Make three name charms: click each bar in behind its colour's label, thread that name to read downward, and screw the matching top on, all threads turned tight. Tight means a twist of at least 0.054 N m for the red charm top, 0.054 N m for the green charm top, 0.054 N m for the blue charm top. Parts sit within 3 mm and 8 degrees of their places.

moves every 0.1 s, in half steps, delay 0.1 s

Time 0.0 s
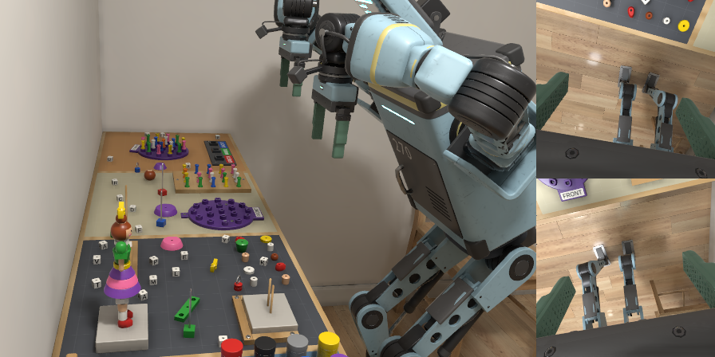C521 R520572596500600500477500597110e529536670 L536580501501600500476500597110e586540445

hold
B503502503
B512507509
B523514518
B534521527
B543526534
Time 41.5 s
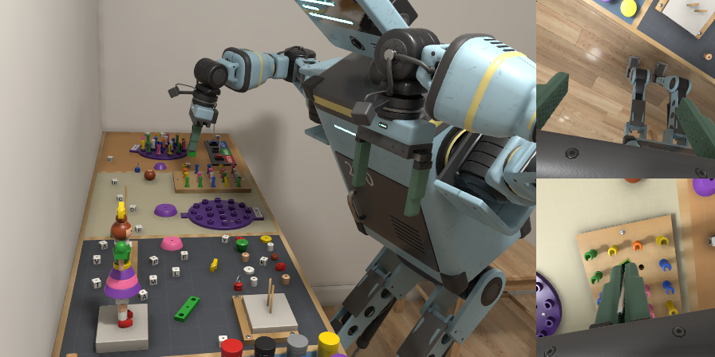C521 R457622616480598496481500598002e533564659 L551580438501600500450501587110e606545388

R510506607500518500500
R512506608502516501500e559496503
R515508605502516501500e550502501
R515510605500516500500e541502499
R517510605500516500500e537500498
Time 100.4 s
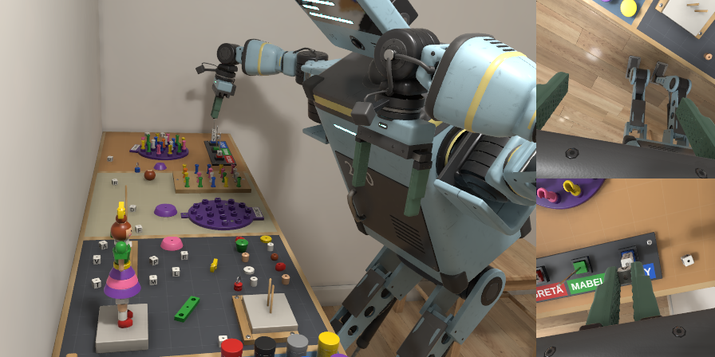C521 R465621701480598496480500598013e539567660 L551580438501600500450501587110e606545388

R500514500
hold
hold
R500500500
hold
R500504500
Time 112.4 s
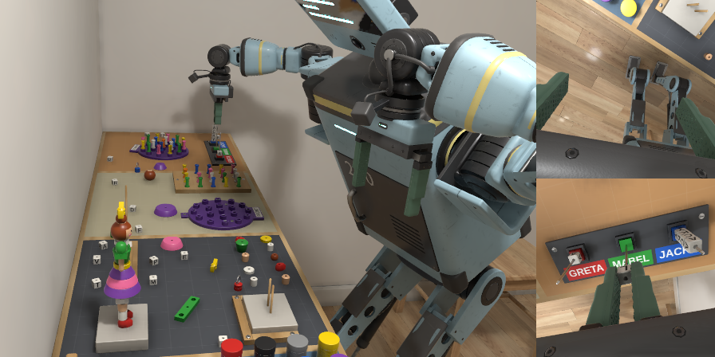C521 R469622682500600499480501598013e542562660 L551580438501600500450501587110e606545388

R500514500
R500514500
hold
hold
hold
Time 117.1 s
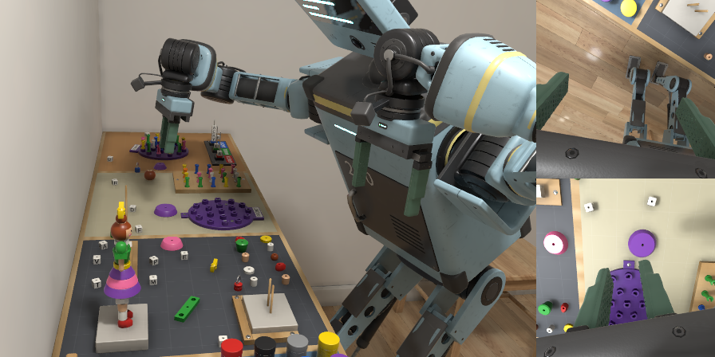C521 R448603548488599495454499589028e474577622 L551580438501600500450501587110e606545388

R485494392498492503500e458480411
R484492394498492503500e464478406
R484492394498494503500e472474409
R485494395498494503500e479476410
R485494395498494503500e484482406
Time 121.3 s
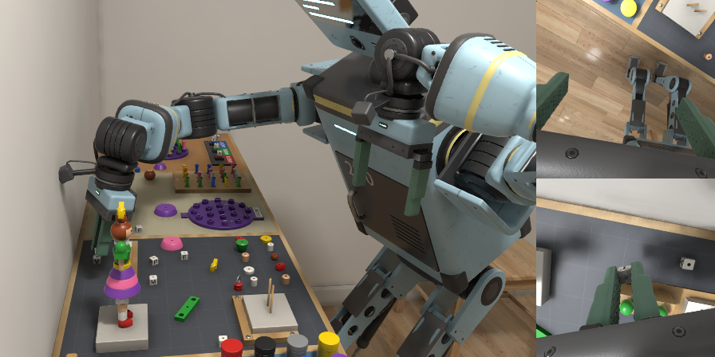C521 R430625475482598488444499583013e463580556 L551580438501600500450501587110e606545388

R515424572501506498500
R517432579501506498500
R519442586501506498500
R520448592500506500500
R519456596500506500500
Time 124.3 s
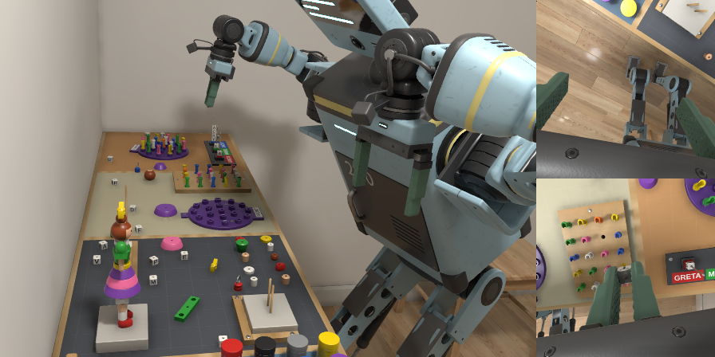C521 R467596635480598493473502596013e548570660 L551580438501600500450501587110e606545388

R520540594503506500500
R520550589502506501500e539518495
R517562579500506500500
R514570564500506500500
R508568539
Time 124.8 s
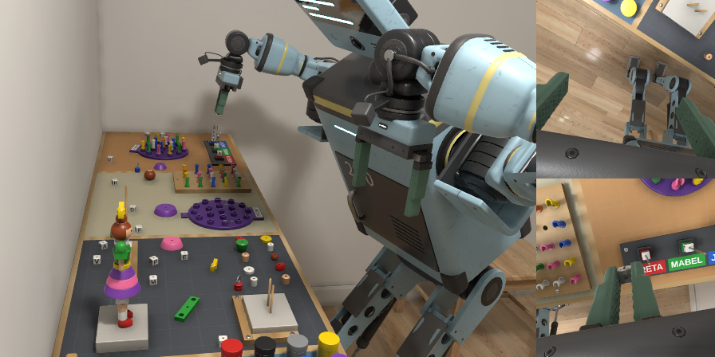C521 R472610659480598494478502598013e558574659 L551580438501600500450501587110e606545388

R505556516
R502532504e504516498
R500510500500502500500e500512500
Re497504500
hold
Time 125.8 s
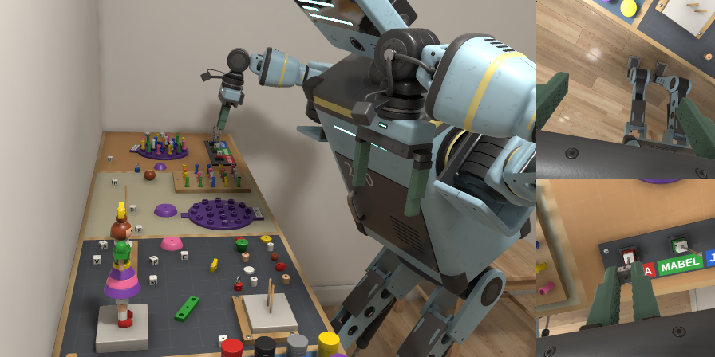C521 R473620663480598495480501598013e559577658 L551580438501600500450501587110e606545388

R502512501
R500512500
R500514500
R500514500
R500508500
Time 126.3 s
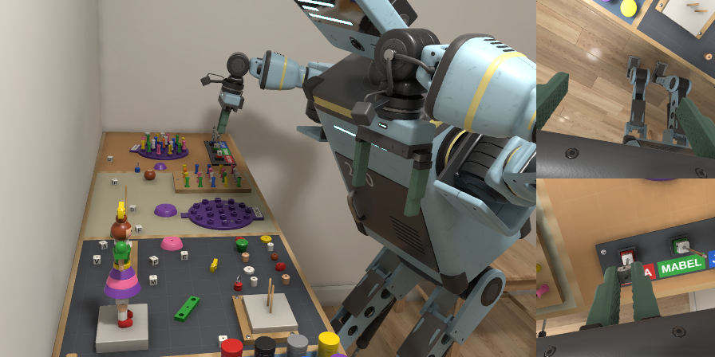C521 R473624663480598496480500598013e560578658 L551580438501600500450501587110e606545388

hold
hold
R500530500
R500560500
R500562500e501520498
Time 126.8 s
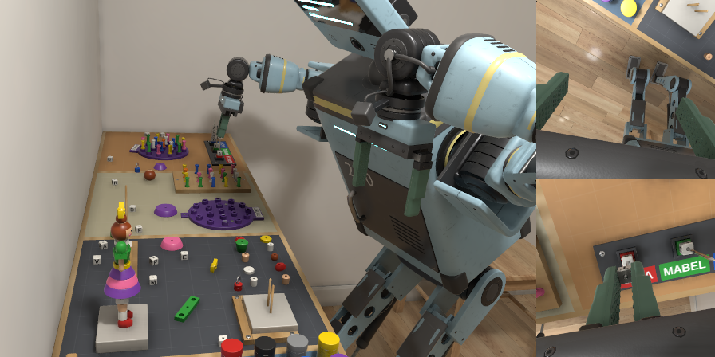C521 R473631663480598496480500598013e560579658 L551580438501600500450501587110e606545388

R500548500e501520498
R500528500
R500510500500500500515
R500502500
hold
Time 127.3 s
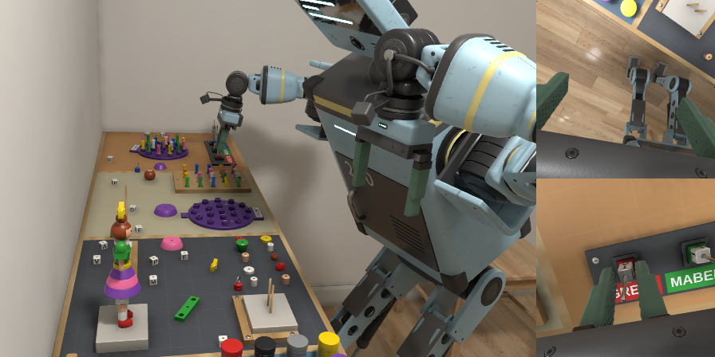C521 R473637663480598496480500598028e560582658 L551580438501600500450501587110e606545388

hold
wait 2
R500464500
R500426497
R496414482e492476504
R492420461500498497500e486482505
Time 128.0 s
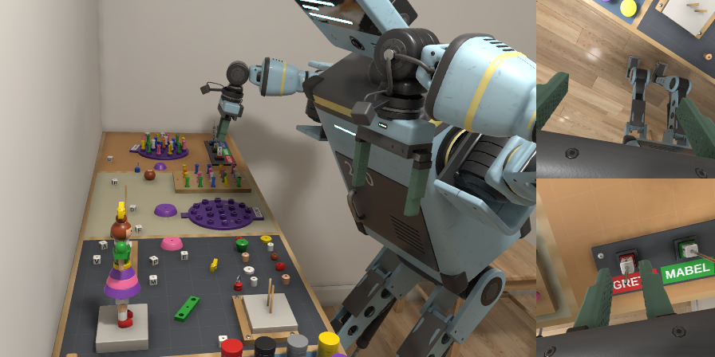C521 R473627662480598496480500598028e560579658 L551580438501600500450501587110e606545388

R484446432e471484505
R480472406501500496500e465488506
R477482393501500496500e452488506
R478488392e444488504
R481494391500498497500e439490503
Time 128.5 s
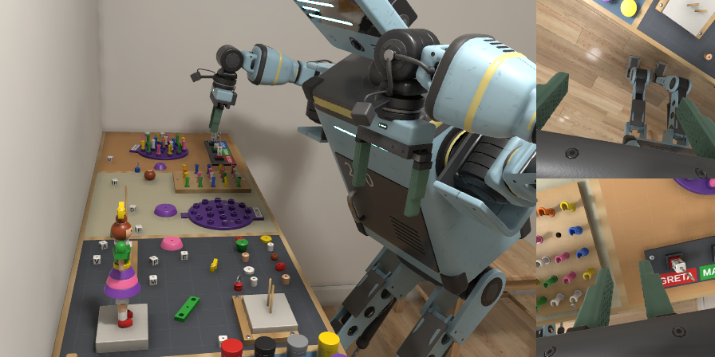C521 R467616637483598497479500598028e549574660 L551580438501600500450501587110e606545388

R484496394499498494500e430492502
R485498392e426492498
R485498392500500497500e415496492
R488498392501500496500
R489500390501498496500
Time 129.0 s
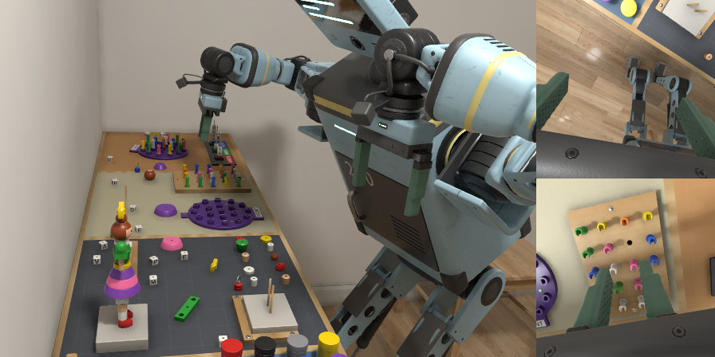C521 R463614608487599497479500598028e527572659 L551579438500600500450501587110e606544388

R492504390499498494500
R492502390
R494504391500500497500
R496506391500500497500
R499506390501498496500
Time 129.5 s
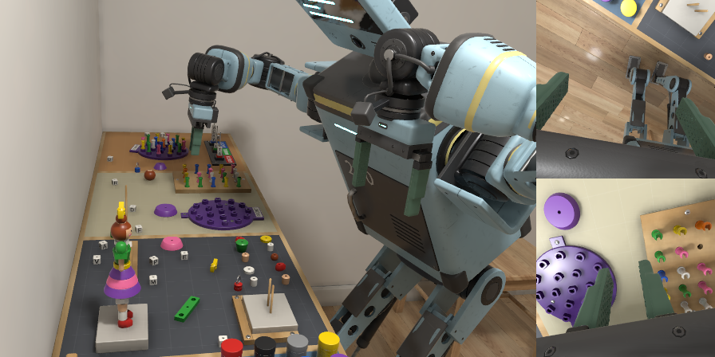C521 R461615581490600498478500597028e505571651 L551580438501600500450501587110e606544388

R501508392501498496500
R501510392
R502510390500500497500
R505512392498500496500e427500408
R508514392499498494500
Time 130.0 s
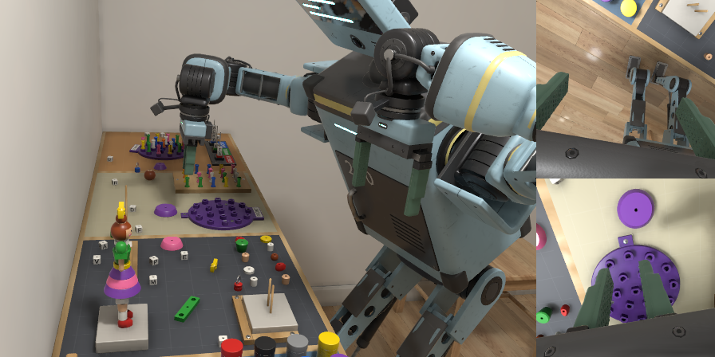C521 R461618548494600499477499597028e475573624 L551580438501600500450501587110e606545388

R508514392
R511520392500498497500
R512524393500500497500
R513526396501500496500e470510393
R513532399e477512399
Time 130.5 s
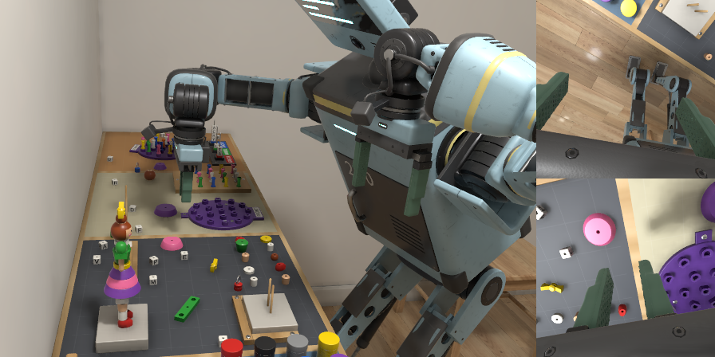C521 R464624519498600500476499597028e462575595 L551580438501600500450501587110e606545388

R514538407500498497500e487518406
R512542429e494522429
R508538451498500499500e498516453
R506524476e500512477
hold
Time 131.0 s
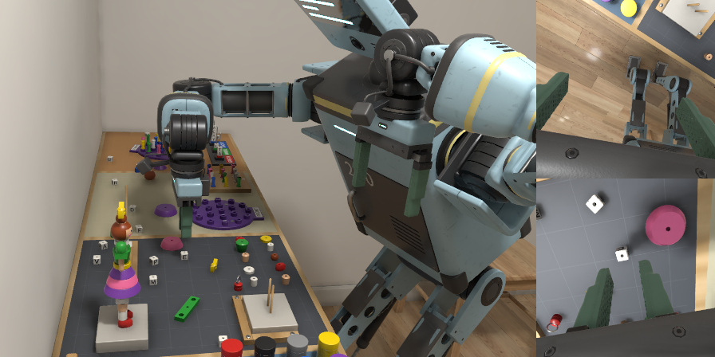C521 R466633502500600501476499597028e460580578 L551580438501600500450501587110e606545388

R500500500
hold
R499504502
R499520502
R500540500
R500550500
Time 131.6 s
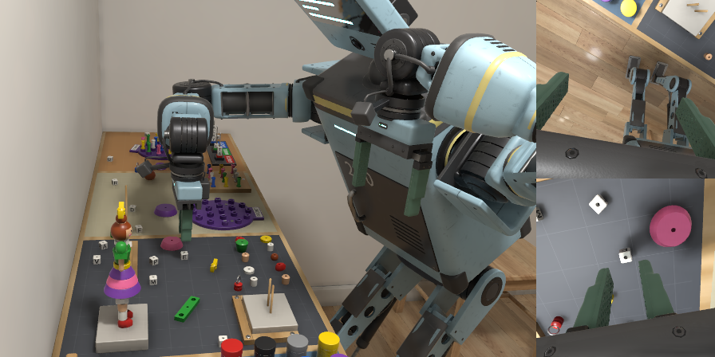C521 R466635502499600500476500597028e460581578 L551580438501600500450501587110e606545388

R500548500
R500536500
R500524500
R500512500
hold
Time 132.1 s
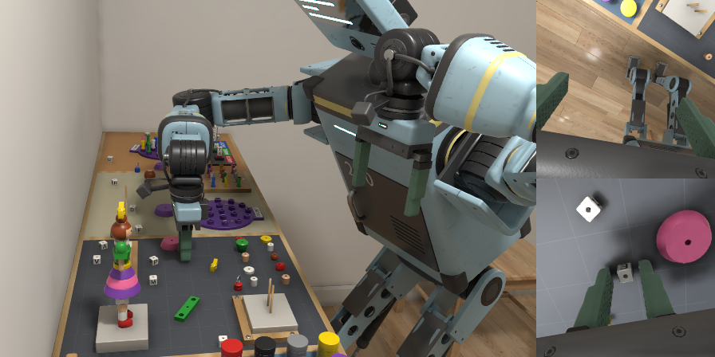C521 R466646502499600500475499597028e461586578 L551580438501600500450501587110e606545388

hold
R500500500500500500479
hold
hold
hold
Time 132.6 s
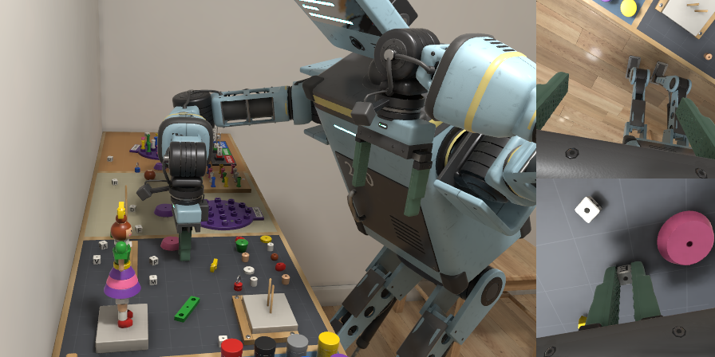C521 R466646502499600500475499597013e461587578 L551580438501600500450501587110e606545388

hold
hold
R499466507
R499434517
R497428543e497458546
R496440573
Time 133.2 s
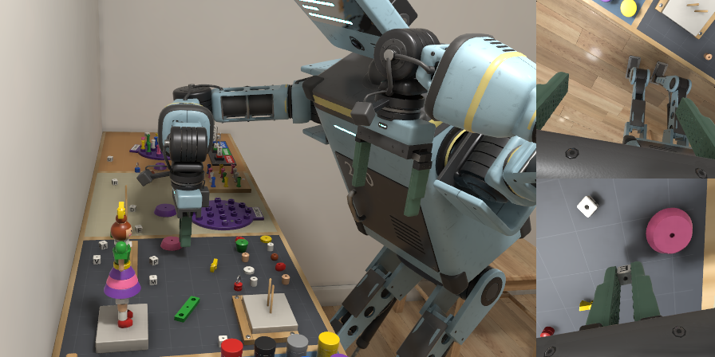C521 R466637504499600500475500597013e460584580 L551580438501600500450501587110e606545388

R496452590501502498500
R496464596
R495470600
R496474603
R499480603
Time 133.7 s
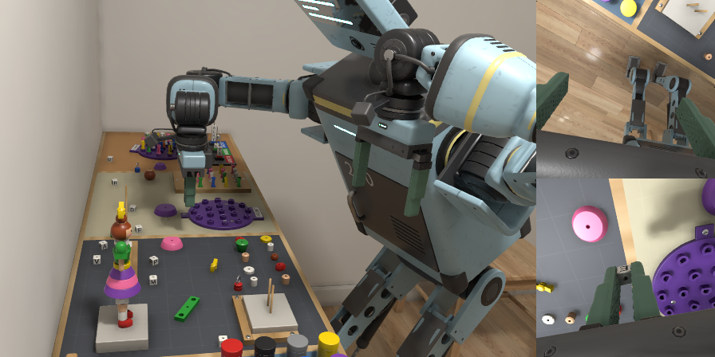C521 R465626530500600500476500597013e464577604 L551580438501600500450500587110e606545388

R499482603e551482601
R500484604
R500484604500502500500
R500486604
R500488604
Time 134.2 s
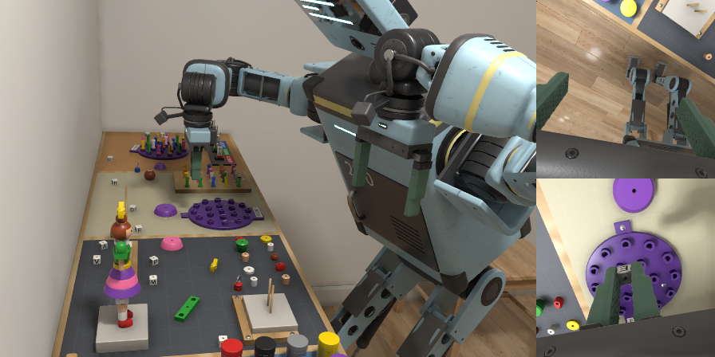C521 R465621561500600499477501597013e484573635 L551580438501600500450500587110e606545388

R501490602
R503490604
R503492604503502500500
R503492604
R505494605e592500541
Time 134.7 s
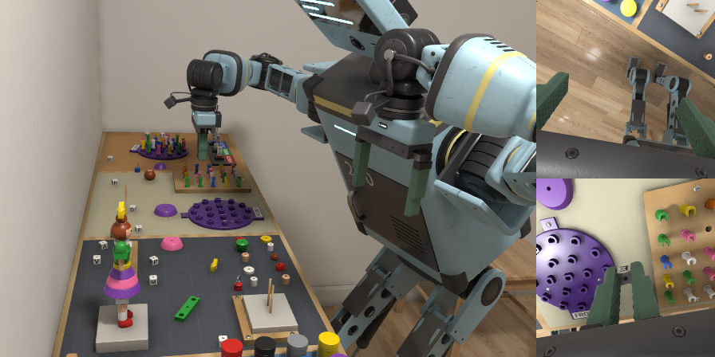C521 R466618589500600500478500598013e509571653 L551580438501600500450501587110e606545388

R503494606e591506536
R505494605
R506496603500502500500
R507498605
R507496605
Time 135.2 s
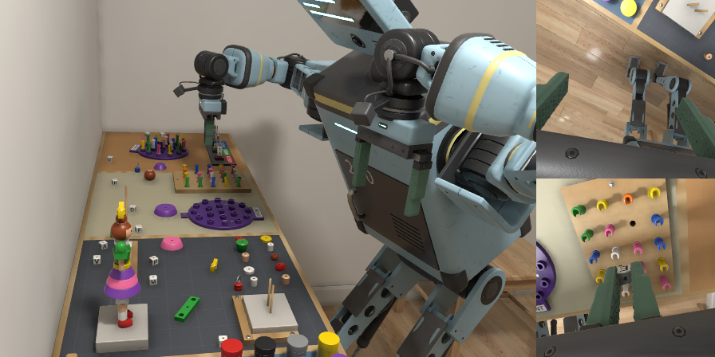C521 R468617618500600499479501598013e532571659 L551580438501600500450501587110e606544388

R507498605e558504504
R509498603e552506502
R510498604e543504500
R510500604e536498500
R510504601e528498499
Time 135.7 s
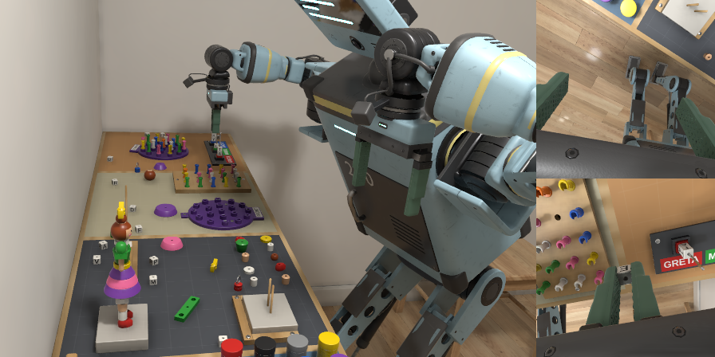C521 R471617646500600499479501598013e546571660 L551580438500600500450501587110e606545388

R510506594502502501500e521500499
R509512573e518502499
R506518548e506502499
R503512522501500498500
hold
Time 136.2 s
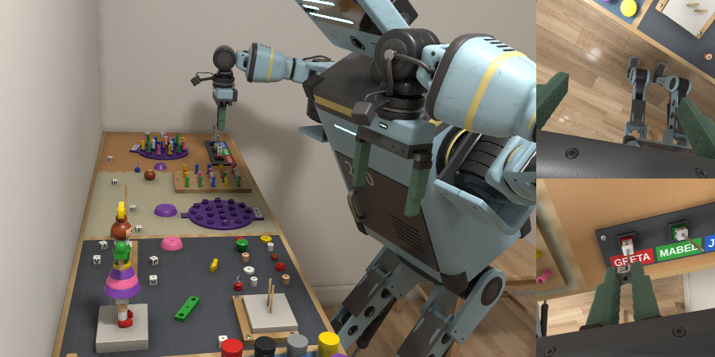C521 R473620663500600499480501598013e549572660 L551580438501600500450501587110e606545388

hold
hold
R498508499
R500514497499500502500
R501514498
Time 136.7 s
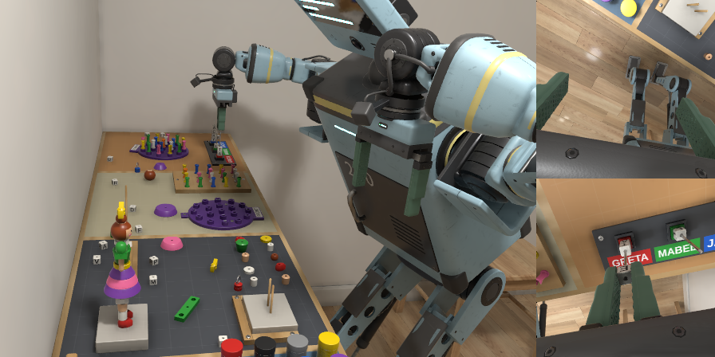C521 R473621663500600499480501598013e550572660 L551580438501600500450501587110e606545388

R500512500
R500514500
R500514500
hold
R500502500
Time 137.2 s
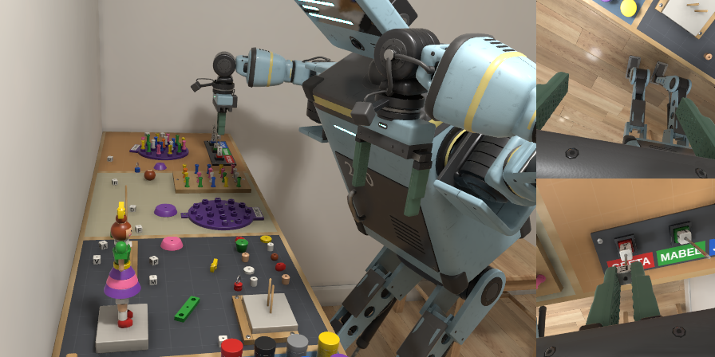C521 R473625663500600499480501598013e550572660 L551580438501600500450501587110e606545388

hold
hold
R500522500
R500544500e500514500
R500546500
R500536500
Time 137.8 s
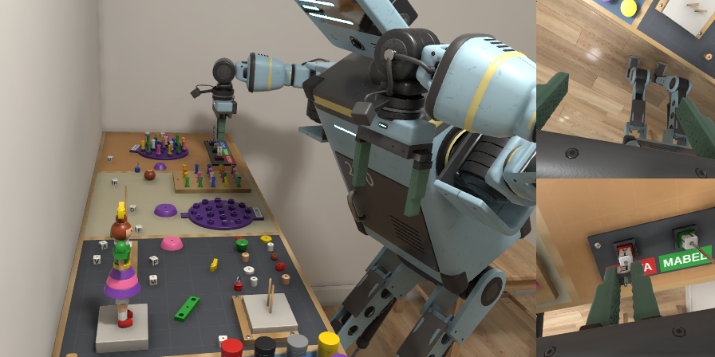C521 R473632663500600499480501598013e550574660 L551580438501600500450501587110e606545388

R500522500
R500508500502500501515
hold
hold
hold
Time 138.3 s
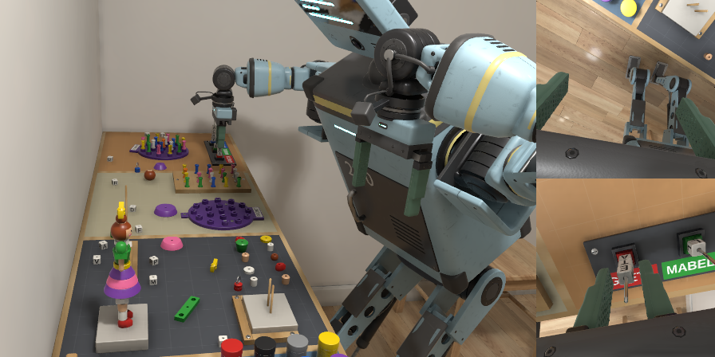C521 R473635663499600499480500598028e550575660 L551580438501600500450501587110e606545388

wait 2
R500464500
R496430495e494488501
R479426478500496500500e476490502
R456442458498494499500e450490502
R438464439500492497500e429492500
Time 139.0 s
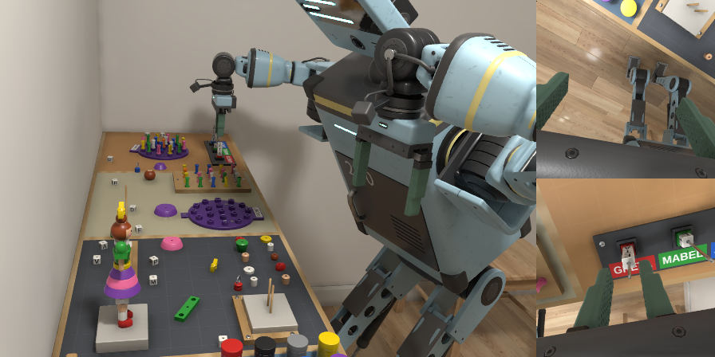C521 R470622660499600499478501598028e545572660 L551580438501600500450501587110e606545388

R425482427500490500500e421496497
R422494424500488500500e415498492
R423500423500488500500e411500487
R423502423500488500500e409498480
R422506424500488500500e408502474
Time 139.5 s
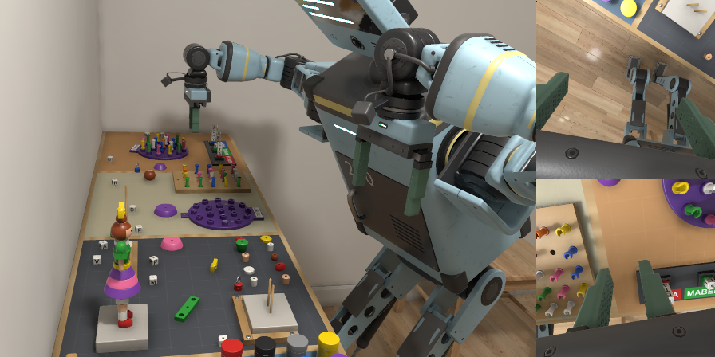C521 R450618640500600499468501595028e522571657 L551580438501600500450501587110e606545388

R422508424500488500500
R422508424499490502500
R422514424500490500500
R424516425502488501500
R424522425502488501500
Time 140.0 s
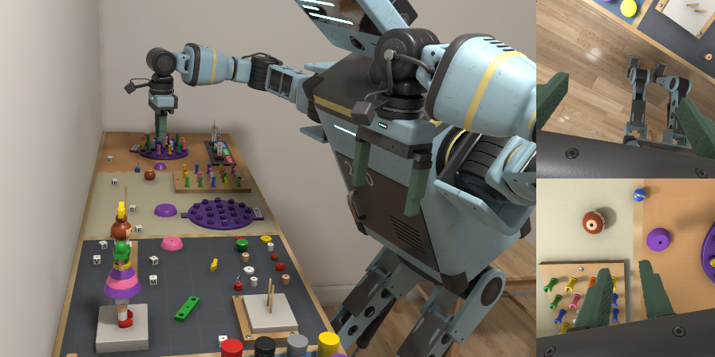C521 R428620620501600500459501591028e497572646 L551580438501600500450501587110e606545388

R424526425499490502500
R428534429499490502500
R435538437500490500500e440510438
R450542451500490500500e451504446
R466538466500492503500e470508464
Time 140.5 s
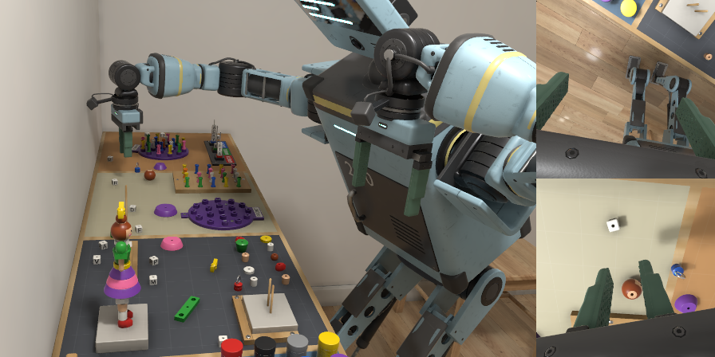C521 R411628603501600500450501587028e481575632 L551580438501600500450501587110e606545388

R484524485
hold
R500500500500500500500
hold
R500500500
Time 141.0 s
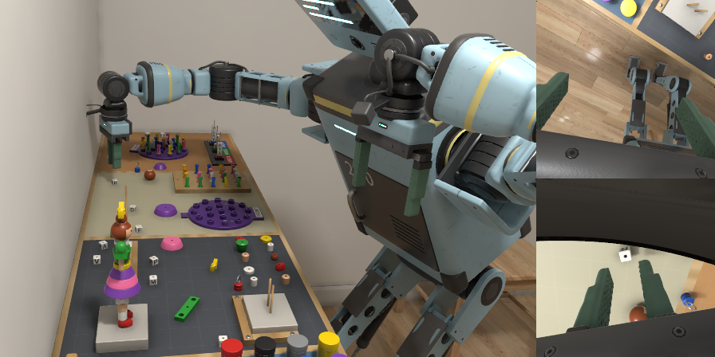C521 R406633598500600500447500585028e477576627 L551580438501600500450501587110e606545388

hold
hold
hold
R502500501
hold
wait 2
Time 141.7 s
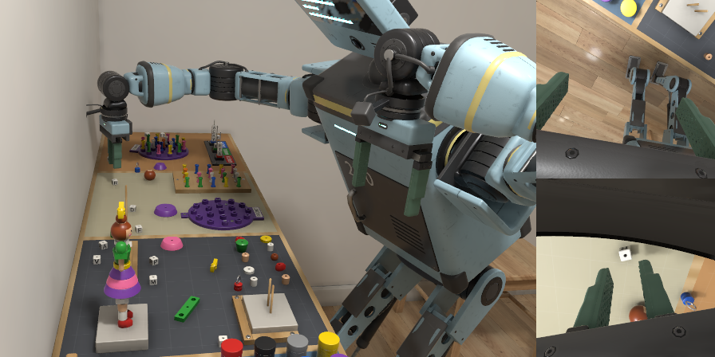C521 R406633598500600500447500585028e477576628 L551580438501600500450501587110e606545388

R500520500
R498542499
R497550500
R500548500
R500536500
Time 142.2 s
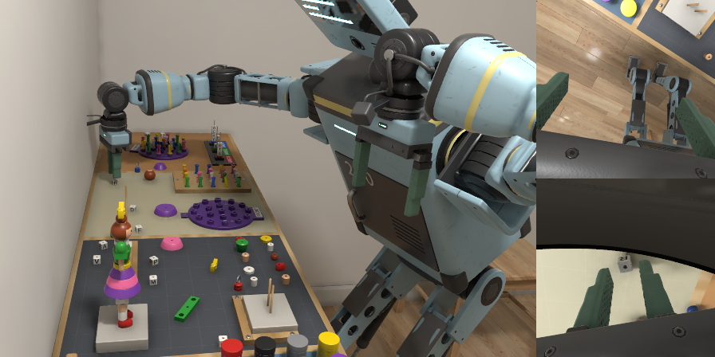C521 R406643598500600500447500585028e477579627 L551580438501600500450501587110e606545388

R500524500
R500512500
hold
hold
R500500500500500500479
hold
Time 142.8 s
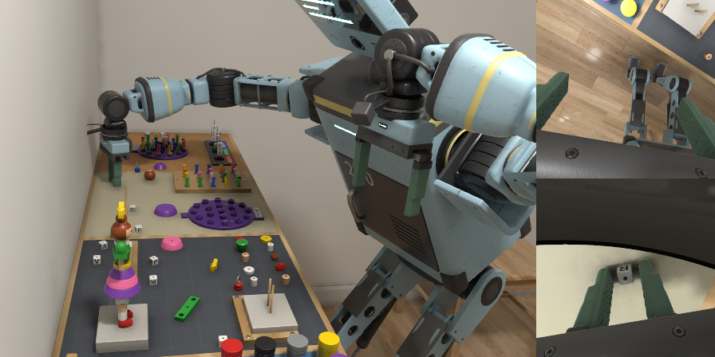C521 R406646598500600500447500585028e476580626 L551580438501600500450501587110e606545388

hold
hold
hold
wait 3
R502464504500502500500
R508430509500504500500
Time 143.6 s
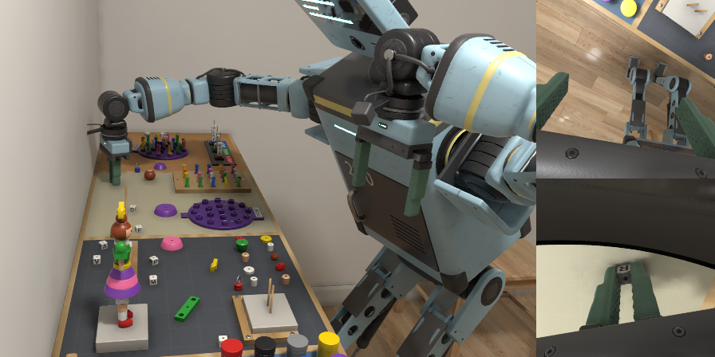C521 R406643599500600500448500585013e477579627 L551580438501600500450501587110e606545388

R528420526500506500500
R548426545500508500500
R562438561500510500500
R567452567498512499500
R572464571500512497500
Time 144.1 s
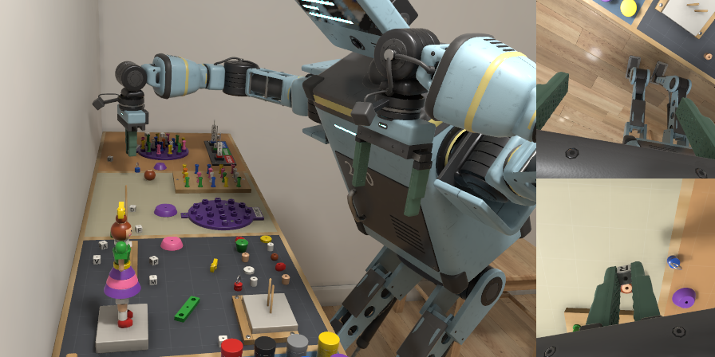C521 R419625611499600500455500589013e490573641 L551580438501600500450501587110e606545388

R573472572501510498500
R575476573500510500500e581492553
R576480575498512499500e584498548
R576484575498510499500
R576486575501510498500
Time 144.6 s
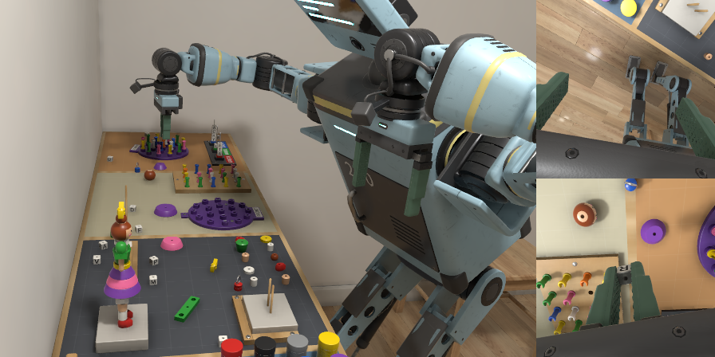C521 R440619631500600499464501593013e513571654 L551579438500600500450501587110e606545388

R576490575501510498500
R576490575500510500500e587500522
R577494577500512500500e586502516
R575496576500512500500e583504511
R573498572500510500500e576502506
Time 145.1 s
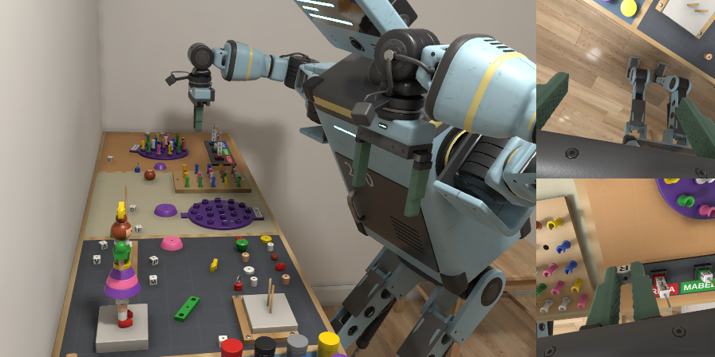C521 R461617651500600499474500597013e537571660 L551580438501600500450501587110e606545388

R570504567500510497500e574502502
R555514553500508497500
R536518535500504500500
R516514518
hold
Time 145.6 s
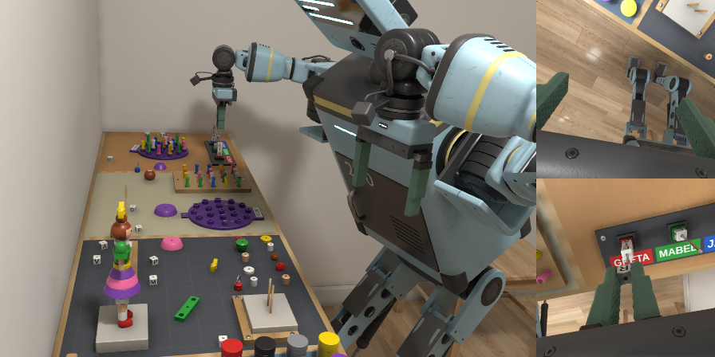C521 R474620663500600499479501598013e550572660 L551580438501600500450501587110e606545388

hold
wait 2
R500500500500502500500
R498498499
hold
hold
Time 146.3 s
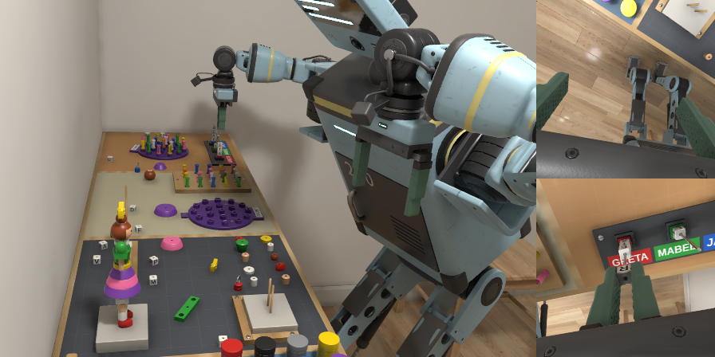C521 R473620663500600499480501598013e550571660 L551580438501600500450501587110e606545388

hold
R502508501
R503514500501498498500
R501514498
R500514500
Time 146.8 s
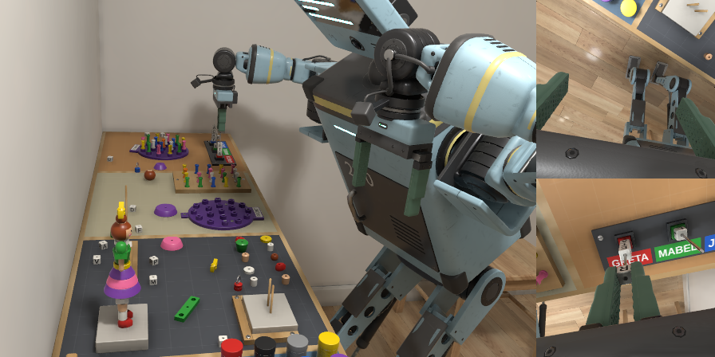C521 R474622663501600500479501598013e550572660 L551580438501600500450501587110e606545388

R500514500
R500514500
hold
hold
R500500500
